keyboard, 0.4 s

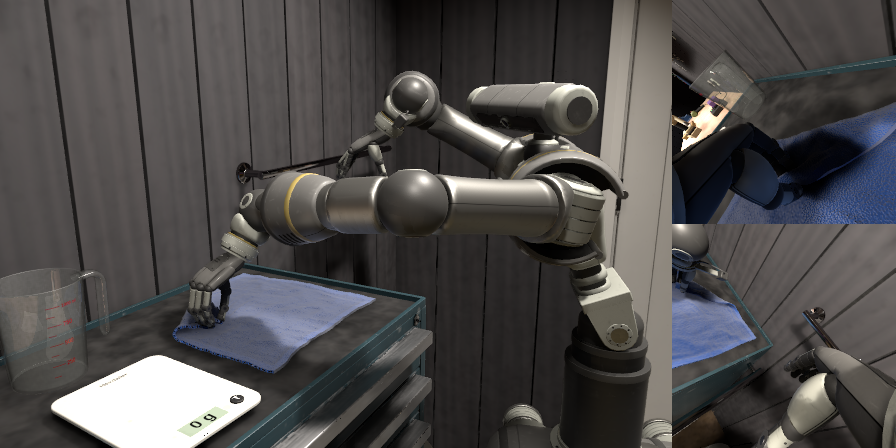R 54 192 1183, 0 100 0, -97 0 24, 81, tips 13 -10 103, 18 89 104, 3 90 105, -11 90 102, -24 88 86. L -221 375 895, 0 100 0, 84 0 55, 15, tips 13 -23 105, 18 -50 105, 4 -51 105, -10 -50 102, -23 -52 92. Camera 1353, -1 23 97, 100 2 0

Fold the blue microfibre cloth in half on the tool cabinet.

L> a3 s2 x15 thumb 0 -7 0 index 0 7 0 middle 0 7 0 ring 0 6 0 little 0 6 0
